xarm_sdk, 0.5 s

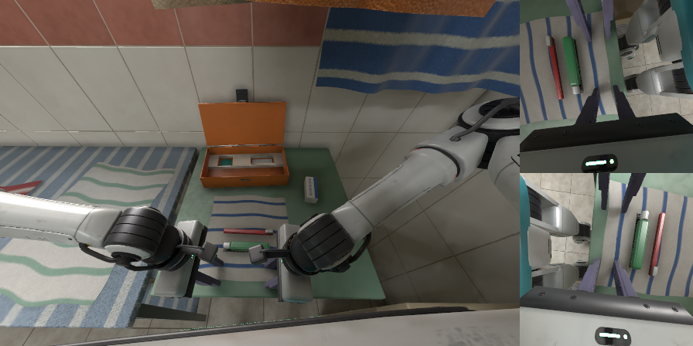R 240 -39 15, 3 26 -97, 99 -11 0, 33. L 255 97 20, -3 -25 -97, -99 11 0, 33. Base. Head -4 49. Camera 147 -6 517, 66 -5 -75, -8 -100 0
right.set_servo_cartesian([240.4, -39.2, 15.5, 179.8, -15.0, 83.5])
right.set_gripper_position(222)
left.set_servo_cartesian([255.0, 97.0, 19.6, -179.9, -14.7, -96.3])
left.set_gripper_position(220)
base.move(0.0, 0.0, 0.0)
head.move(-4.4, 48.8)

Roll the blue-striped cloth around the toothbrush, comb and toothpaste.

right.set_servo_cartesian([240.9, -39.3, 13.4, 180.2, -15.0, 83.4])
right.set_gripper_position(3)
left.set_servo_cartesian([255.9, 97.2, 11.4, -180.0, -14.9, -96.3])
left.set_gripper_position(0)
base.move(-0.1, 0.0, 0.0)
